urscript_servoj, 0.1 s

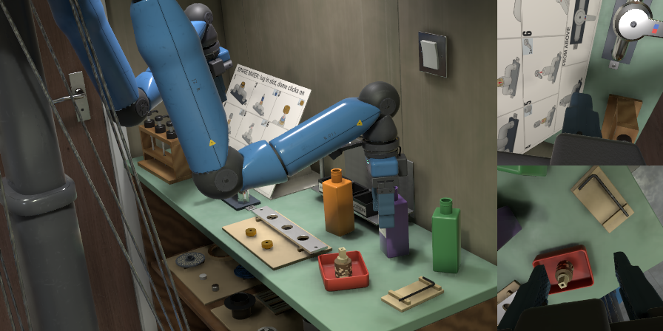R joints 17 5 105 0 -110 17, 442 -323 160, 0 0 -100, -55 -83 0, 71. L joints 21 14 110 1 -111 -117, 508 378 252, 21 6 -98, -97 11 -20, 0. Torso joints 785. Base. Camera -469 -1370 801, 48 80 -35, 83 -54 -10
servoj([0.2894, 0.0825, 1.8344, 0.0016, -1.9223, 0.2990]) # right
rq_move(63) # right
servoj([0.3723, 0.2420, 1.9129, 0.0199, -1.9331, -2.0356]) # left
rq_move(255) # left
set_torso([0.785])
set_base([0.000, 0.000, 0.0000])

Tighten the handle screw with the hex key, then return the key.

servoj([0.3740, 0.1363, 1.7568, -0.0006, -1.8902, 0.0566]) # right
servoj([0.3722, 0.2414, 1.9136, 0.0194, -1.9325, -2.0320]) # left
set_base([0.000, 0.000, -0.0002])
